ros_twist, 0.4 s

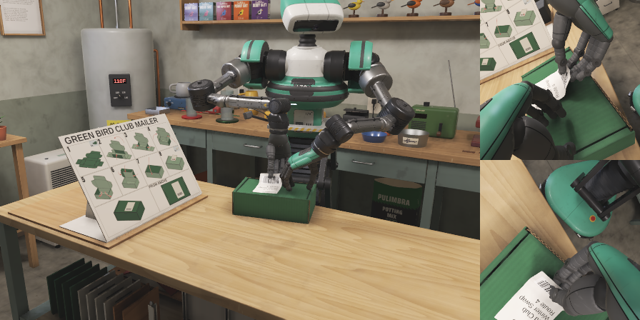R 455 -34 101, 67 7 -74, -74 -8 -67, 0, tips 15 42 124, 20 53 125, 4 52 125, -12 48 122, -28 50 109. L 504 67 96, -17 -1 -99, 1 100 -1, 41, tips 15 -21 124, 21 -72 125, 3 -82 128, -13 -74 122, -27 -75 109. Base. Camera 1717 240 522, -92 -28 -28, -29 96 0

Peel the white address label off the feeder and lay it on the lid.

right_twist: {linear: {x: 0.001, y: 0.000, z: -0.001}, angular: {x: 0.00, y: 0.05, z: 0.00}}
right_gripper: {position: 0.001}
right_thumb: {thumb_x: -0.002, thumb_y: -0.003, thumb_z: 0.002}
right_index: {index_x: 0.000, index_y: 0.000, index_z: 0.000}
right_middle: {middle_x: 0.000, middle_y: 0.000, middle_z: 0.000}
right_ring: {ring_x: 0.000, ring_y: 0.000, ring_z: 0.000}
right_little: {little_x: 0.000, little_y: 0.000, little_z: 0.000}
left_twist: {linear: {x: 0.018, y: -0.076, z: 0.037}, angular: {x: 0.00, y: 0.00, z: -0.03}}
left_gripper: {position: 0.037}
left_thumb: {thumb_x: 0.000, thumb_y: 0.000, thumb_z: 0.000}
left_index: {index_x: 0.000, index_y: 0.000, index_z: 0.000}
left_middle: {middle_x: 0.003, middle_y: 0.024, middle_z: -0.007}
left_ring: {ring_x: 0.000, ring_y: 0.003, ring_z: 0.000}
left_little: {little_x: 0.000, little_y: 0.000, little_z: 0.000}
cmd_vel: {linear: {x: 0.000, y: 0.000}, angular: {z: 0.000}}
